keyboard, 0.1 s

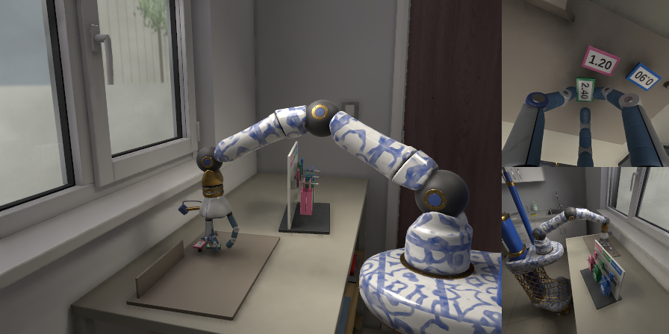R -102 463 1110, 6 100 0, 45 -3 89, 31, tips 0 -22 146, 17 10 146, -24 14 147. Base. Camera 1351, 0 21 98, 100 2 0

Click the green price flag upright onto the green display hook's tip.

> d2 r15 w1 i1 q1 j1 x15
